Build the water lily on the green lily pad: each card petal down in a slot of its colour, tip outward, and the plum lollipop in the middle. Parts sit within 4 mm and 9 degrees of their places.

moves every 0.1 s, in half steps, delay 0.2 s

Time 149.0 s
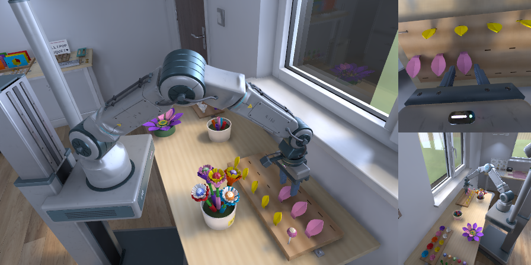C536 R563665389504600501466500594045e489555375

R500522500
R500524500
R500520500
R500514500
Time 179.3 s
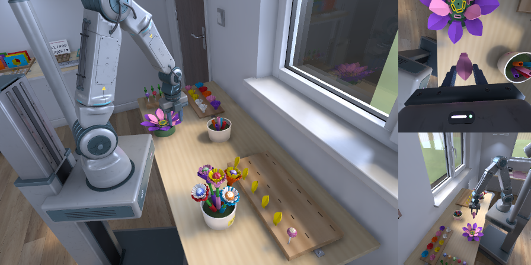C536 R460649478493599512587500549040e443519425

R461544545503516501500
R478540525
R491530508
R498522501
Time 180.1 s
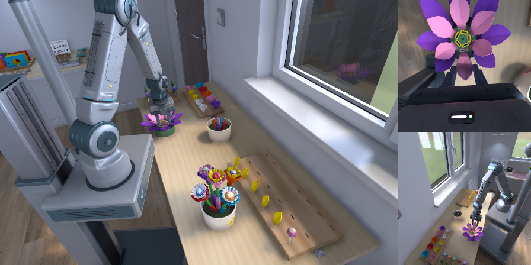C536 R446662494495599515595500532040e442527444

hold
hold
R498500501500502500500
R499502503502504499500
R497504503
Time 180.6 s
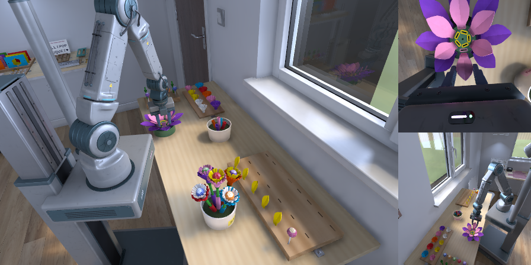C536 R446662495495599515595500532040e442527444

R497506503500502500500
R498506505
R500508504
R499508503
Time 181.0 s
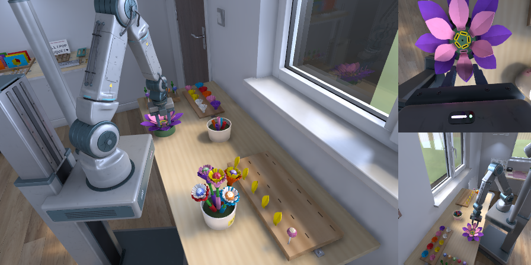C536 R445663495495599516595500530040e441527445

R499506503495500498500
R498500505487500495500
R497498508480500494500
R497498508477500492500e465510530
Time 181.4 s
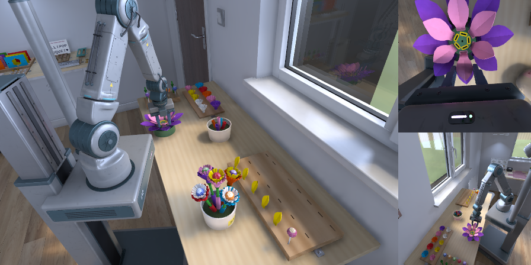C536 R445664496496599513595500530039e441528447

R499500507479500492500
R501504506483500492500
R498506505488500497500
R499508503493500499500
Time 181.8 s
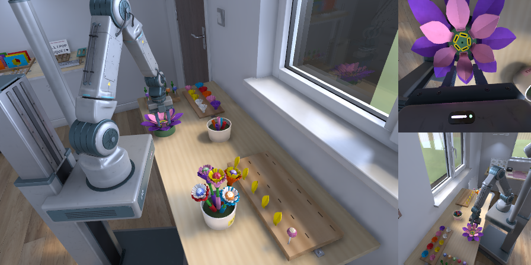C536 R445664498501600498595499530039e434530453

R500508500
hold
hold
hold
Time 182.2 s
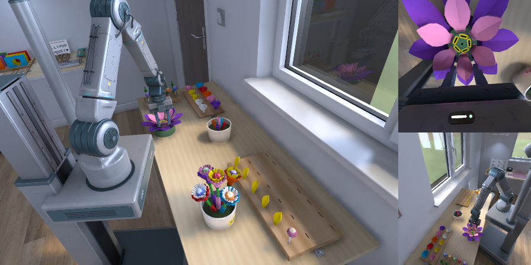C536 R444666498502600494595500530040e432532457

R500500500500500500505
hold
hold
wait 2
R500496500
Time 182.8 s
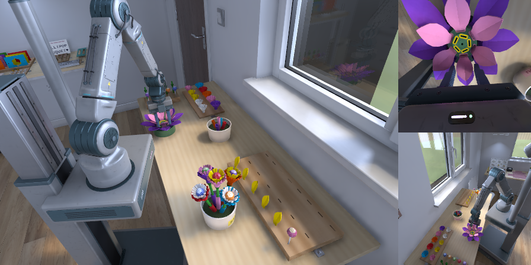C536 R444666498502600494595500530045e432532457

R500488500
R499478498
R499470498
R500462500
R504462498
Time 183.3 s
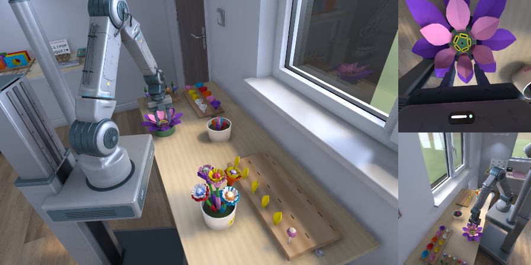C536 R444663498502600494595499530045e431531456

R507470495500498500500
R521482478500490500500
R541492458500480500500
R565498433503470501500
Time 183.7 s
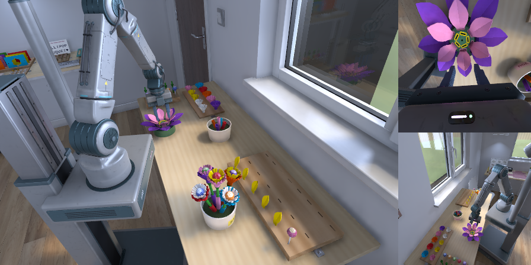C536 R445656497503600494595499532045e430527450

R584500413503460503500
R596500399503454503500
R599500396503452503500
R599502396503450501500
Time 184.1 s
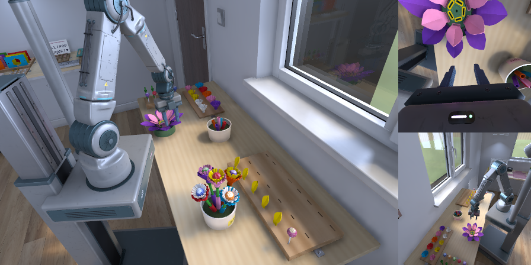C536 R460656483503600496585499553045e437524442

R601502395501450502500
R601502395502450504500
R600500393502450504500
R600500393502450504500e559510420
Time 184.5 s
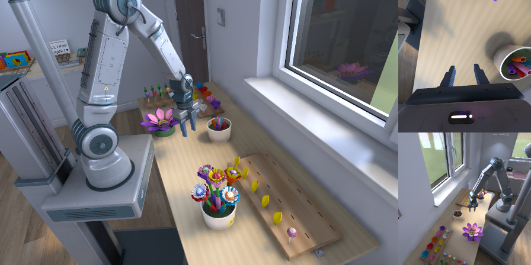C536 R478656464502600499565499576045e448522428

R600502393502452504500e558516418
R602502393500452504500e554520420
R600502393499450503500e552524423
R600500393499450503500
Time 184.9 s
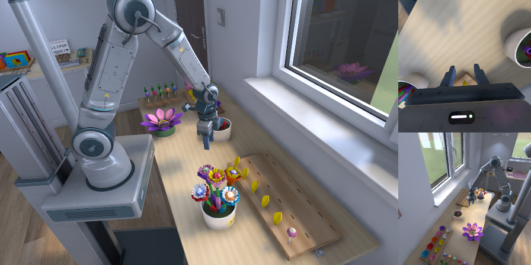C536 R499656442499600501534499594045e460524412

R600502393501450502500
R599504396500452504500
R594508400499454503500
R582516412499460503500
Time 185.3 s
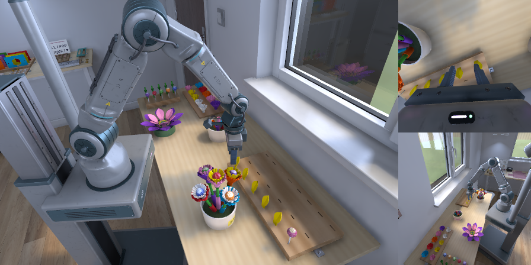C536 R522656418497600500495499600045e470530395

R562524432498468501500
R540528456498478501500
R520528480
R506522493
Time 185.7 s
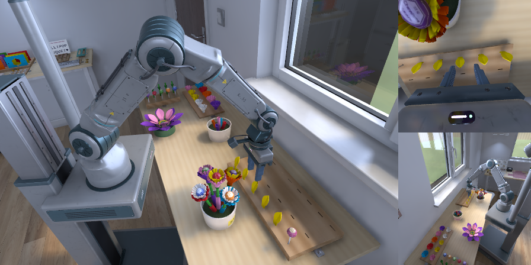C536 R538660401495600498469500595045e479540383

R499518498
R498510501
R498506501
R500502500500498500500
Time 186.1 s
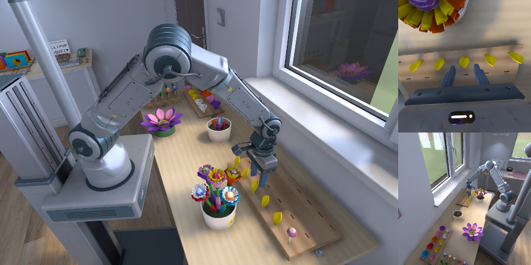C536 R539664399495600498467500594045e483544382

hold
R500500500500500500500
hold
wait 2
R500502500500500500487
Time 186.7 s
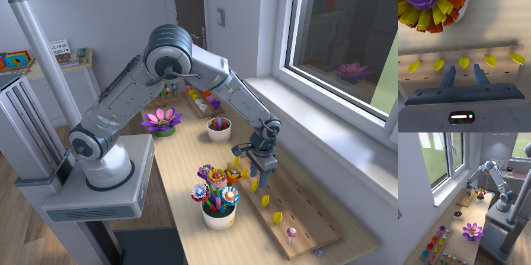C536 R539665399495600498466500594045e483544382

R500506500
R499514498
R499520498
R497522499
R498520501
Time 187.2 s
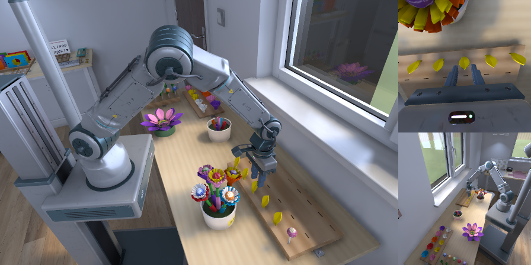C536 R539666399495600498467500594032e484545382

R498514501
R500508500
hold
hold
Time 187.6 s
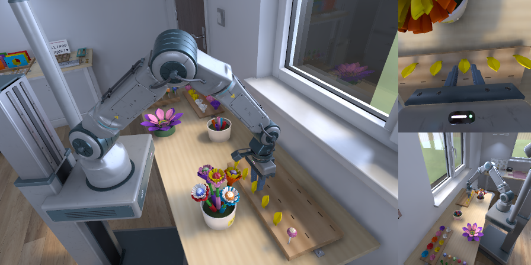C536 R539670399495600498466500594032e485547382

hold
R500500500500500500495
hold
hold
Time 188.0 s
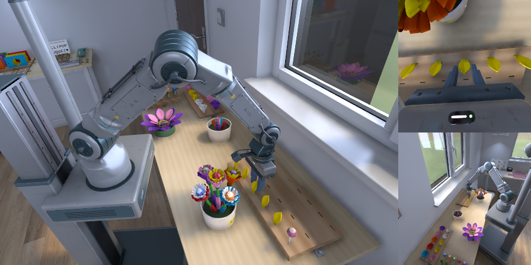C536 R539671399495600498466500594032e486547382

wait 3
R499494498
R500486500
R500464500
R499442503
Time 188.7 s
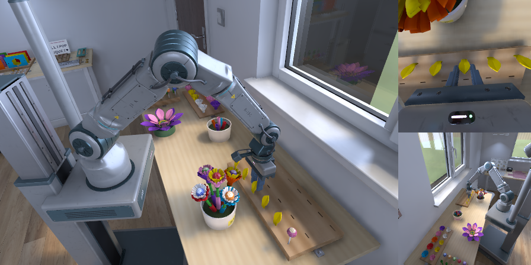C536 R539671399495600498466500594027e485547382

R491420510
R482412523
R462422549
R441442576e447452529
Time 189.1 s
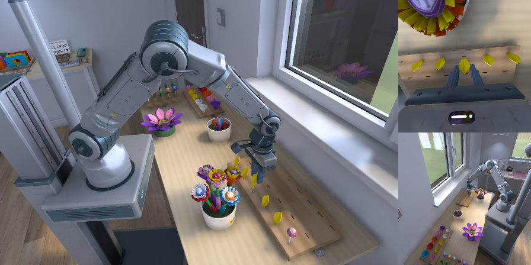C536 R538660400495600498466500594027e480540383

R423468599
R414486609
R412498614
R411500615
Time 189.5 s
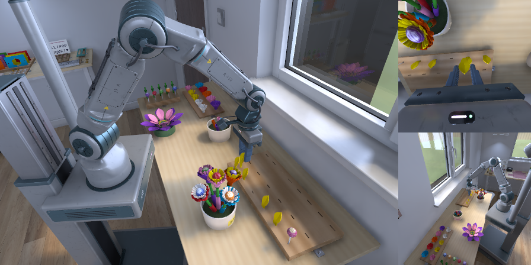C536 R527647414495600498466500594027e469530389

R411500615502500499500
R411498615
R412500614
R412500614
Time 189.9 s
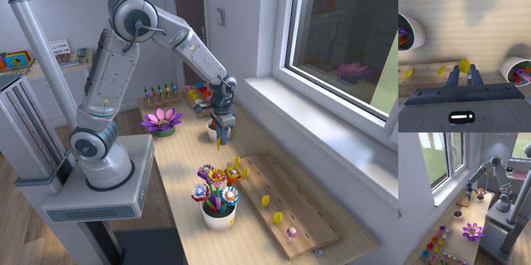C536 R509647438495600498466500594027e463525401

R411500615500500500500
R410500613
R412500613
R412500614e494512561
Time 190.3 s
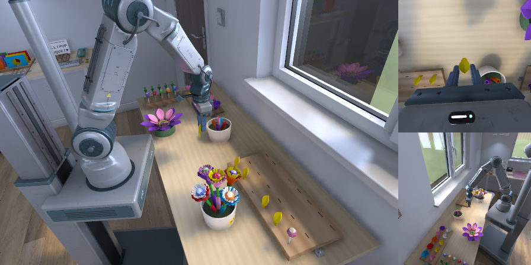C536 R490647461495600498466500594027e458524414

R412500614e494516566
R412502614e492518571
R412506613e488524577
R414514609e489532581
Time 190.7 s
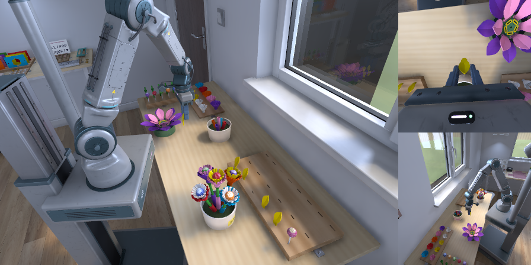C536 R471647485495600498466501594027e456526427

R428528595e492536578
R443536575e494538570
R463538546e496532552
R480536524501500497500e502524534
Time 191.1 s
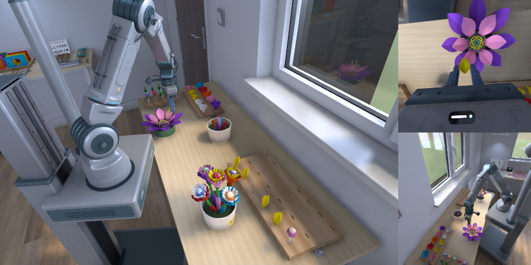C536 R454650507495600498466501594027e454532443

R494528507e504516520
R499520503e503510512
R502512499e502506506
Re501504502
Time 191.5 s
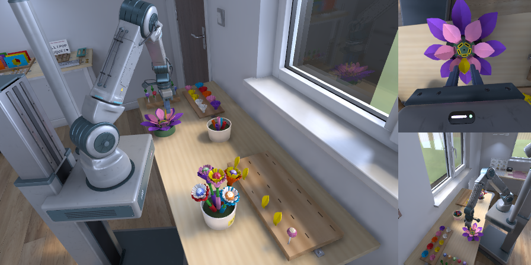C536 R448657514496600498467501594027e454537452

hold
hold
hold
R499502498499502503500
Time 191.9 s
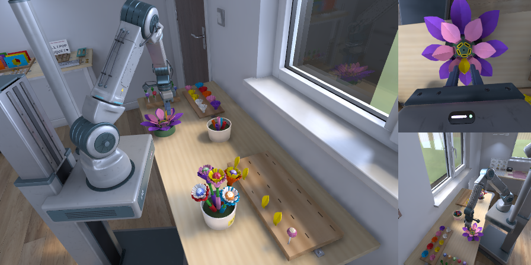C536 R449659514496600498467501594027e454538453

R497502499500502504500
R497502499500502504500
R497502497
R497504497
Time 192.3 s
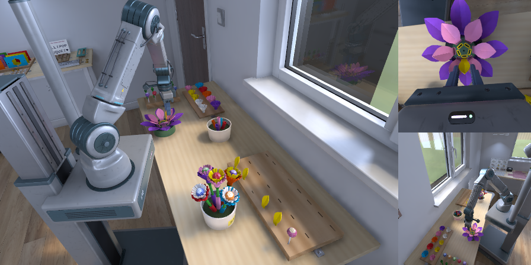C536 R448659514495600498467501595027e455538452

R497506499501500502500
R497508499
R499508498
R500508500
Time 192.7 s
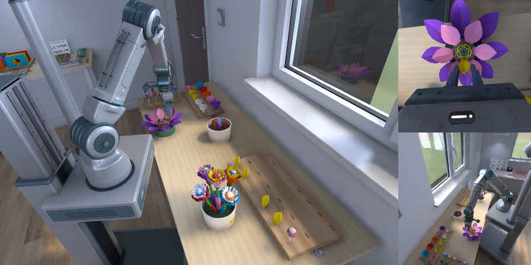C536 R448660514493600498468500595027e455539453

R500510500
R499512498499500498500
R497512499
R497510499
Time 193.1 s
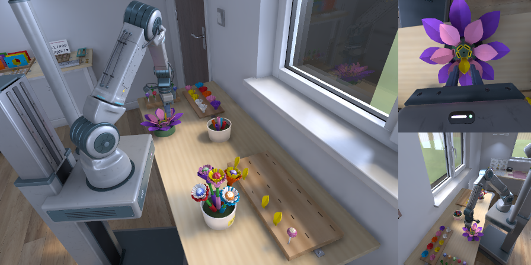C536 R448662514493600498468500595027e456540453

R500508500502500499500
hold
hold
R500500500
